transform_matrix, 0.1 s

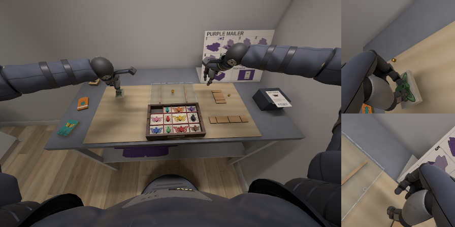R 616 -235 122, 0 0 -100, 99 13 0, 14, tips 15 26 124, 15 67 126, 6 43 74, -10 40 66, -21 39 59. L 602 248 96, -3 14 -99, -98 -21 0, 1, tips 15 -34 124, 16 -56 126, 7 -44 64, -9 -41 57, -21 -41 52. Base. Camera 123 -4 524, 58 -4 -81, -6 -100 0
right matrix: -0.133 0.991 0.001 0.616 0.991 0.133 0.004 -0.235 0.004 0.002 -1.000 0.122; gripper: 0.014; thumb: 0.015 0.026 0.124; index: 0.015 0.067 0.126; middle: 0.006 0.043 0.074; ring: -0.010 0.040 0.066; little: -0.021 0.039 0.059
left matrix: 0.210 -0.977 -0.025 0.602 -0.967 -0.211 0.139 0.248 -0.141 -0.005 -0.990 0.096; gripper: 0.001; thumb: 0.015 -0.034 0.124; index: 0.016 -0.056 0.126; middle: 0.007 -0.044 0.064; ring: -0.009 -0.041 0.057; little: -0.021 -0.041 0.052
base: 0.000 0.000 0.000

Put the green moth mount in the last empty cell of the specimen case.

right matrix: -0.008 1.000 0.001 0.632 1.000 0.008 0.000 -0.256 0.000 0.001 -1.000 0.121
left matrix: 0.534 -0.842 -0.083 0.575 -0.832 -0.540 0.129 0.193 -0.153 0.001 -0.988 0.099; gripper: 0.000; thumb: 0.016 -0.044 0.120; index: 0.018 -0.046 0.122; middle: 0.007 -0.044 0.063; ring: -0.010 -0.042 0.057
